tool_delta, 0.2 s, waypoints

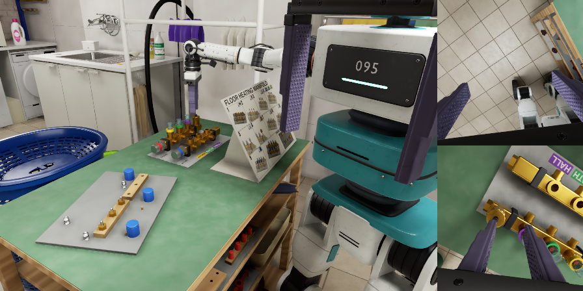R -105 395 1293, 0 100 0, -14 0 -99, 43. L 125 121 288, 0 100 0, -55 0 83, 128. Base. Camera 1328, 0 41 91, 100 -1 0

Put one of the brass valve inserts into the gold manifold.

R494547488500501482500 L500500500 B500500500
